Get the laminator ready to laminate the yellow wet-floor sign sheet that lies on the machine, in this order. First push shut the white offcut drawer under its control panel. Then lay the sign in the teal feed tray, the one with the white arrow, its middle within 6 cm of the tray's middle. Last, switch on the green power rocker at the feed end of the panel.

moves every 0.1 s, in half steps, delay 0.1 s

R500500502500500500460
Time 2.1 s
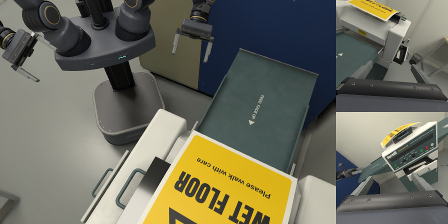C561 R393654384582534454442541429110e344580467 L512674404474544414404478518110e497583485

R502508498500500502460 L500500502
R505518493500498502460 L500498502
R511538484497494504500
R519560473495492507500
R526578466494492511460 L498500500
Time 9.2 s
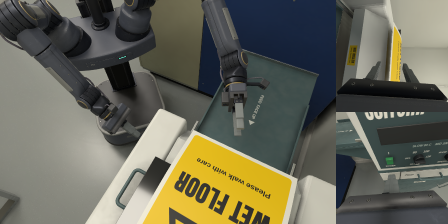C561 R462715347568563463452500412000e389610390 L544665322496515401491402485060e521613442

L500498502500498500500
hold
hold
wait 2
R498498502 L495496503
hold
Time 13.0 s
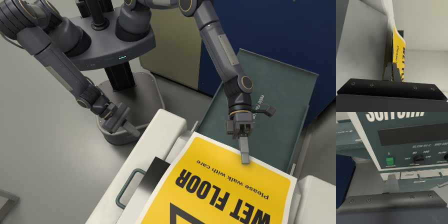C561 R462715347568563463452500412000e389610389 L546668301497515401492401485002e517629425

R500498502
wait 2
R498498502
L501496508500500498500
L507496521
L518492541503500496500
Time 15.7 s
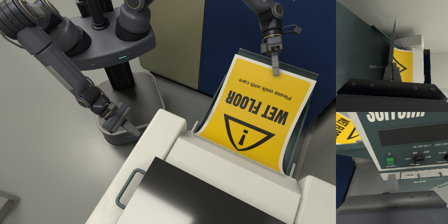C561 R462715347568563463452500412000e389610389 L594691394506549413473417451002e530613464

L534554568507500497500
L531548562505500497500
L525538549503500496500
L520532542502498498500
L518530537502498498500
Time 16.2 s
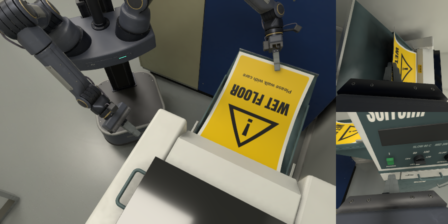C561 R462715347568563463452500412000e389610389 L603705411507553416471420447002e538624469

L517526535502500498500
L513522531502500498500
L510516524502500498500
hold
hold
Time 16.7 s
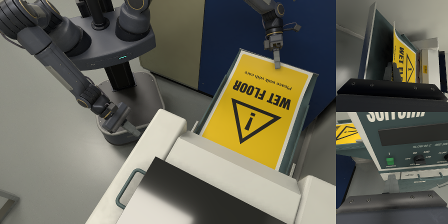C561 R462715347568563463452500412000e389610389 L607711418508554416471421446002e541629471

hold
hold
L498498502500500500520
hold
hold
hold
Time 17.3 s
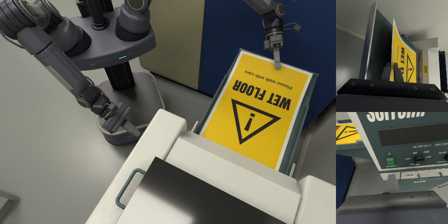C561 R462715347568563463452500412000e389610389 L607711418508554416471421446021e541629471

L498496502
L501494508505500497500
L501490518509500495500
L503484531513500492500
L506480539520500489500
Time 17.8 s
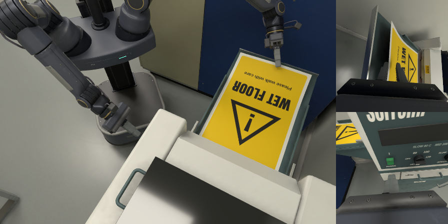C561 R462715347568563463452500412000e389610389 L607709421510559420468426441022e539626471

L502466539522500487500
L494448536520500489540
L480426523513500492540
L465408506507500495540
L457408493504500499540
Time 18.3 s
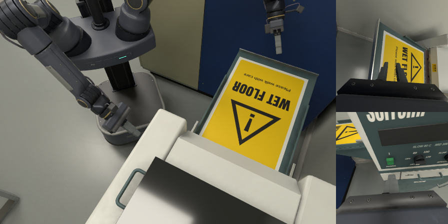C561 R462715347568563463452500412000e389610389 L604693428516569429462438431022e530609471

L457418489502500500540
L465436490500502500540
L475458494500502500540
L486480498500500502540
L494490499500500500540
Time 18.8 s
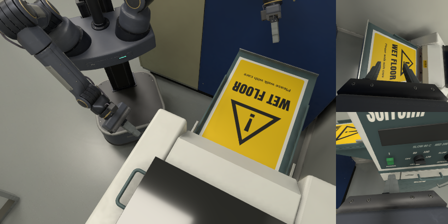C561 R462715347568563463452500412000e389610389 L597679426515570430462439431073e520599473

L498498502500500500537
hold
hold
hold
R509498495
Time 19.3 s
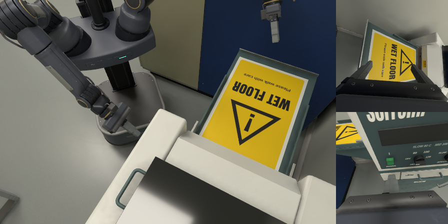C561 R462715347568563463452500412000e389610389 L597679426515570430462439431110e520599473

R524498488
R537498484
R542498480
R535498483
R524498488
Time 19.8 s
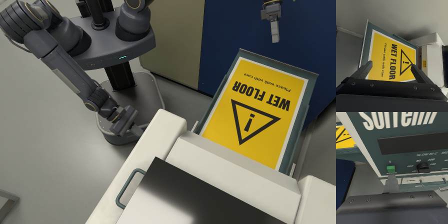C561 R471715342568563463452500412000e393614388 L597679426515570430462439431110e520599473

R517498493
R513498492
hold
R502502498
L498498500
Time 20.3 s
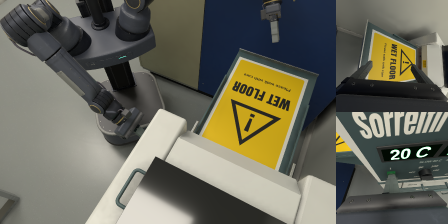C561 R474715340568563463452500412000e394616387 L597679426515570430462439431110e520599473

hold
R498500502
R487498508
R471494516
R449484528500500502500
R429474539501500504540
R422470544503500507540
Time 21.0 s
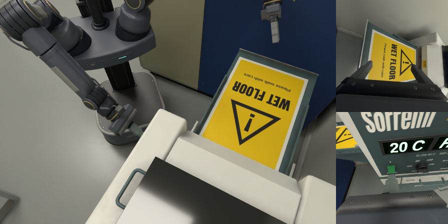C561 R464712346567564463452500412000e389609391 L597679426515570430462439431110e520599473

R424468542505500507540
R440474531505500505540
R462484520503500505540
R480494511502500502540
R493496505500498500540
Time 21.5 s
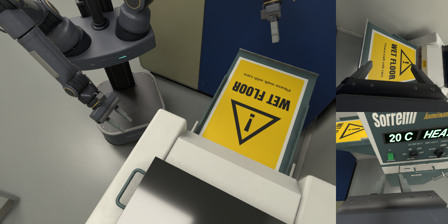C561 R452707353564568465452500412044e380600396 L597679426515570430462439431110e520599473

R498498502500498500540
R500498500500500500540
R498498500500500500530e497502495
Re495502495
hold
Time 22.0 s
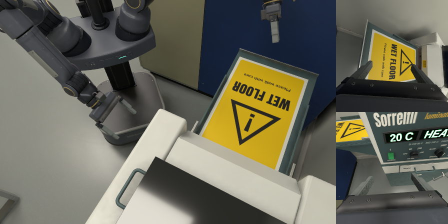C561 R451707353564568465453500412110e378600395 L597679426515570430462439431110e520598473

hold
hold
hold
hold
hold
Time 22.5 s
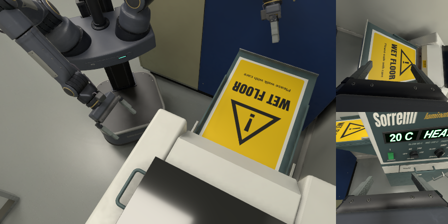C561 R451707353564568465453500412110e378600395 L597679426515570430462439431110e520599473

hold
hold
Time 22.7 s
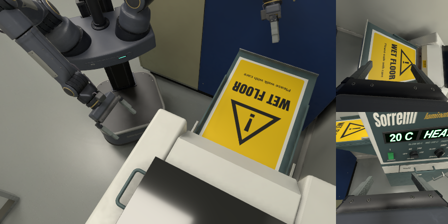C561 R451707353564568465453500412110e378600395 L597679426515570430462439431110e520599473

hold
hold
hold
hold
hold
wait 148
done
